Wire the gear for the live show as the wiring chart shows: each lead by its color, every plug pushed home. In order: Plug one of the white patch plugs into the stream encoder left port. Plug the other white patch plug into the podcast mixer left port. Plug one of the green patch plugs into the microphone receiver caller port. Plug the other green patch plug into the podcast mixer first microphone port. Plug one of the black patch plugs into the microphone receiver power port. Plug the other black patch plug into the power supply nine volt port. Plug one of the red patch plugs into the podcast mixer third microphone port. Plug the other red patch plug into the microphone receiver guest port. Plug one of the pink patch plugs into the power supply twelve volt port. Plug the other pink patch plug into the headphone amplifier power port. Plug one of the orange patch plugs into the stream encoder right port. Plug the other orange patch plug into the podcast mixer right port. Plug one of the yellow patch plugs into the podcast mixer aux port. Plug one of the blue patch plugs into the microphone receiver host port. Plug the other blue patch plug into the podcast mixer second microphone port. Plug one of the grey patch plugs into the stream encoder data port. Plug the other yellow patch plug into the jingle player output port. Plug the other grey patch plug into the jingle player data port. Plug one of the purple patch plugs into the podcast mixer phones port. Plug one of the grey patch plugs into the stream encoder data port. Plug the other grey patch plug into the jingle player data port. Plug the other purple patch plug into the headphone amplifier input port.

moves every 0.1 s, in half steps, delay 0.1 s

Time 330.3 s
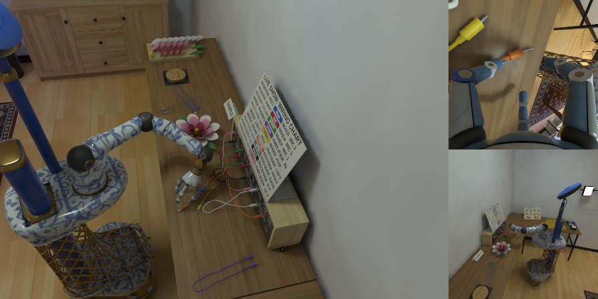C548 R471845479458581459411455503080t500452647i542524647m458524647e425777539

hold
hold
hold
R489506509
R478510520502498499500
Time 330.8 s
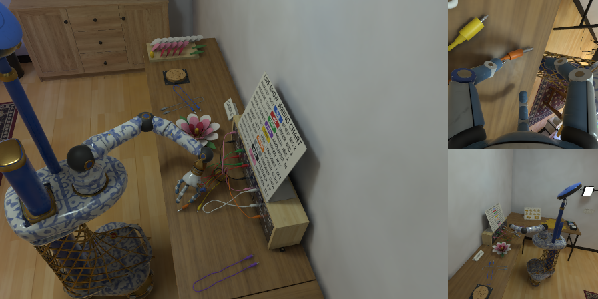C548 R470846480458581458411455503080t500452647i542524647m458524647e425777539

R471508529t500499500
R470506532
R473506529
R476506525t500497500
R484506518
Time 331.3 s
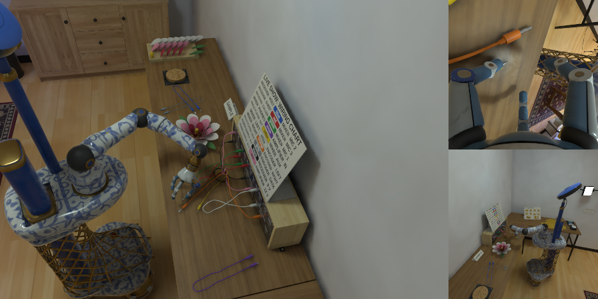C548 R464846487460582458410457503079t500453646i542524647m458524647e417776545

hold
Rt500497501
Rt500496501
R497502503
R497490503t500496501
R502476499
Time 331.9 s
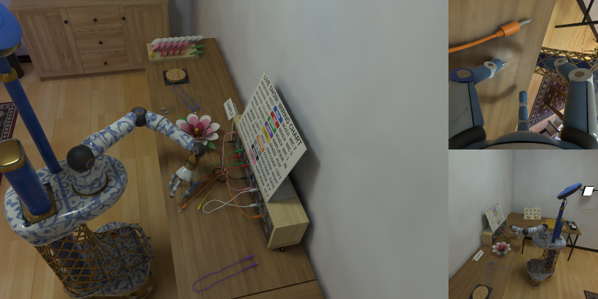C548 R463846487459581459410456503080t500452646i542524647m458524647e416775546

R520464490497500497500
R536460478491500489500t500501500
R547464472489500483500t500502500
R549474471489500483500
R540482477492500486500
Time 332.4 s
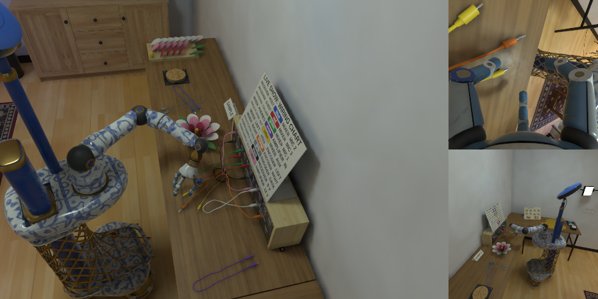C548 R471837483466582454407464505081t500451647i542524647m458524647e419772544

R528488484494500490500t500501500
R514492492
R506498498
hold
hold
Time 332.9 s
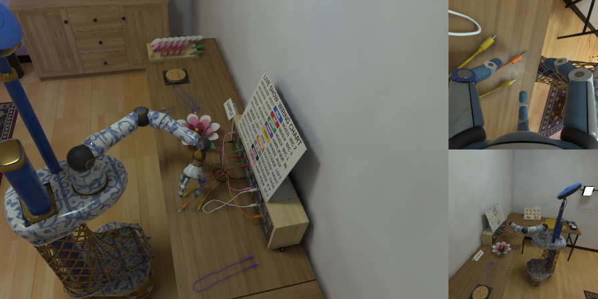C548 R476835480471582451405470506080t500452647i542524647m458524647e421772543

R499506492499506498500t500503500i498499500m502499500
R498512486499510498500t500508495i493496495m507496495
R499514483502512499500t500512491i490494490m510494490
R497514484502512499500t500512488i489494488m511494488
R498522486499512498500t500512490i490494490m510494490
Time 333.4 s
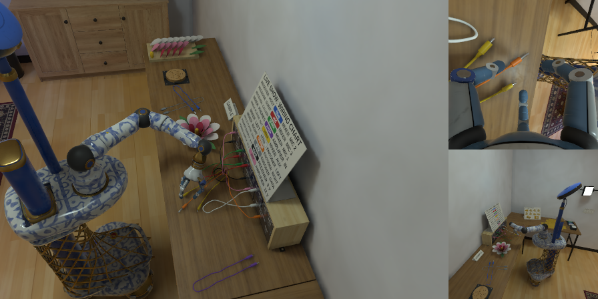C548 R476838477468582453405471513059t500462640i533519640m467519640e423774540

R498528486499510498500i490494495m510494495
R499532487499510498500t500505498i491495498m509495498
R500532489500508500500i495497499m505497499
R501528491500506500500t500503500i496498500m503498500e509522490
R500524494501506497500t500505500i498499500
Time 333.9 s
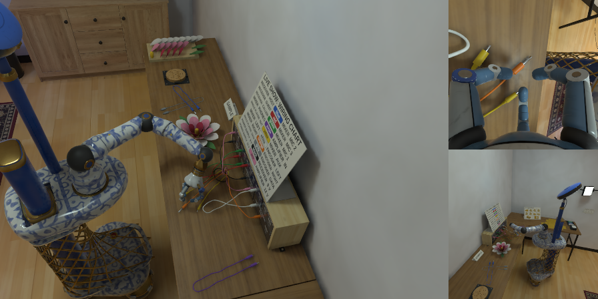C548 R476845474465582456407471521034t500473633i521512633m480512633e427778537

R498518496t500501499i495497498m505497498
R498516496500502500500t500502500i499500500m501500500
R501514497t500502498i497498498m503498498
R502514499t500506497i494496496m506496496
R500514500t500501501i502501501m499501501
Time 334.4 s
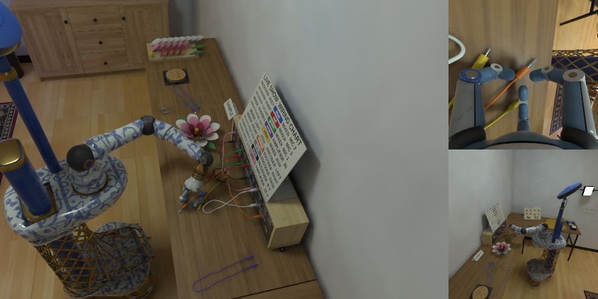C548 R476850473464582457407472524025t500477632i517510631m483510631e427781536

R500512500t500500502m497502502
R500508500
hold
hold
hold
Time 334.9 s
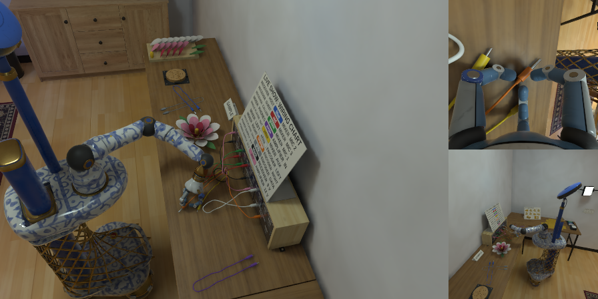C548 R475852473464583457407472524027t500478633i519511633m481511632e427782536

R500500500
R500504500
R500508500
R500510500
R500510500
R500510500
